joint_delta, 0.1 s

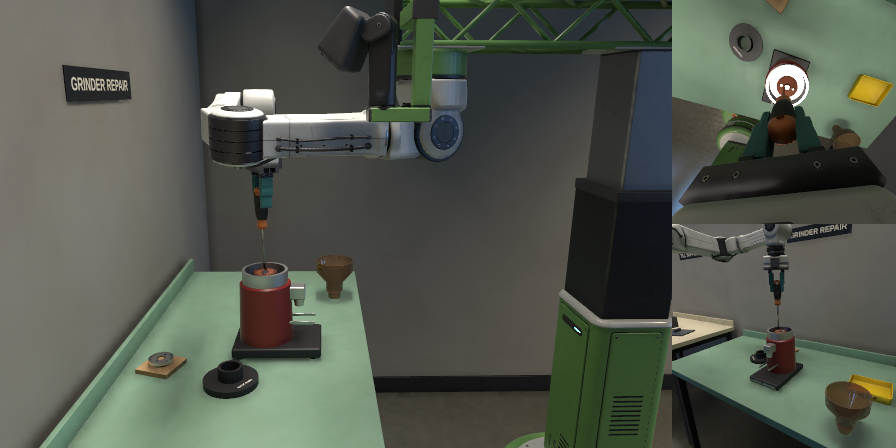R joints -25 89 83 111 -92 -98 66, 678 -204 384, 0 1 -100, 47 -88 0, 31. Torso joints 507. Base. Camera 541 1062 640, -3 -97 -24, -100 3 0

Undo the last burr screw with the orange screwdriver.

R491481505508520499768490 T514 B500500500
